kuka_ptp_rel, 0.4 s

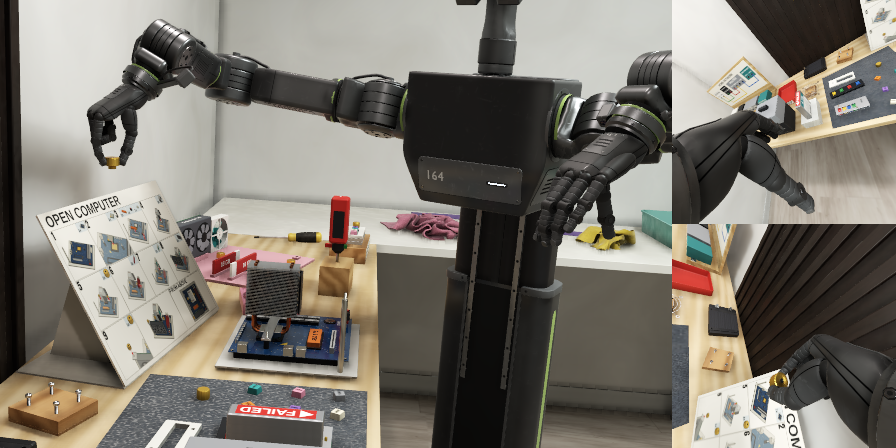R joints 107 71 -96 97 71 -73 46, 560 -408 357, 0 0 -100, 95 -31 0, 8, tips 15 25 104, 13 53 105, 6 38 53, -9 36 47, -18 35 43. L joints 132 74 -123 113 99 -56 7, 493 294 351, 0 0 -100, -87 50 0, 81, tips 13 10 103, 18 -89 104, 3 -90 105, -11 -90 102, -24 -88 86. Torso joints 748. Base. Camera 1341 517 513, -82 -53 -20, -55 83 6

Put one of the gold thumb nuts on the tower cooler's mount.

R: PTP_REL {A1 -1.14, A2 7.31, A3 3.05, A4 7.34, A5 14.69, A6 4.77, A7 -26.04}
R: GRIP(0.0)
L: PTP_REL {A1 -0.03, A2 -0.04, A3 -0.01, A4 -0.05, A5 0.02, A6 0.02, A7 -0.02}
